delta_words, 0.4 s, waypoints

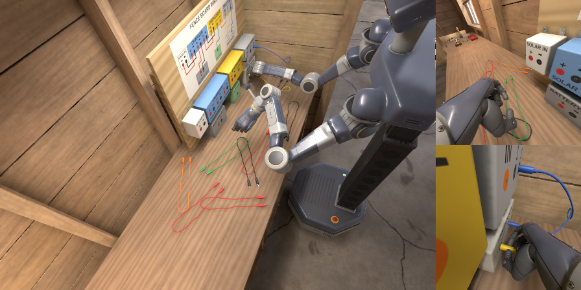R 65 1006 1267, -42 87 24, 50 0 87, 0, tips 17 38 106, 19 60 109, 7 45 62, -10 43 56, -22 41 51. L -37 867 724, -32 90 29, 68 0 73, 11, tips 17 -29 106, 18 -66 108, 6 -44 74, -10 -40 66, -21 -39 60. Base. Camera 1047, -13 81 58, 99 16 0

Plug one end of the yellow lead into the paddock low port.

R left 1 near 1 tipaway 0 open 10t500491502i497508499m500499503r500498502l501499502 L right 0 open 1t500500500i500500500m500500500r500500499l500500500 B500500500
